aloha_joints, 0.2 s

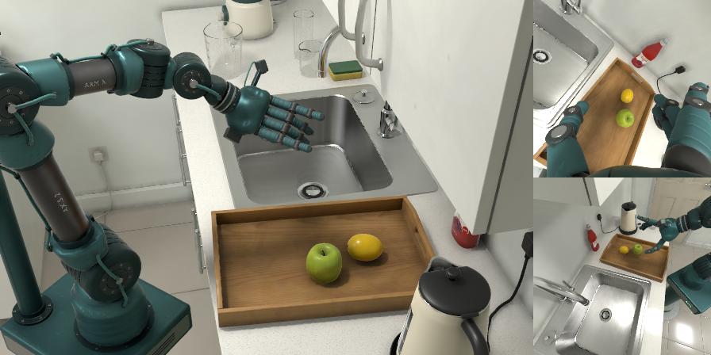R joints 15 -19 129 26 23 60, 365 -235 277, 52 -56 -65, -26 -83 50, 100, tips 0 -62 145, 35 98 133, 12 56 146, -12 56 146, -35 98 133. Camera -625 -867 1078, 65 45 -61, 56 -83 -2
[0.266, -0.325, 2.246, 0.449, 0.397, 1.048, 0.79, 0.000, -0.062, 0.145, 0.035, 0.098, 0.133, 0.012, 0.056, 0.146, -0.012, 0.056, 0.146, -0.035, 0.098, 0.133]

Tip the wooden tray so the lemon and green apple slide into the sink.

[0.254, -0.287, 2.259, 0.429, 0.390, 0.716, 0.67, 0.000, -0.055, 0.144, 0.035, 0.102, 0.129, 0.012, 0.045, 0.146, -0.012, 0.045, 0.146, -0.035, 0.102, 0.129]
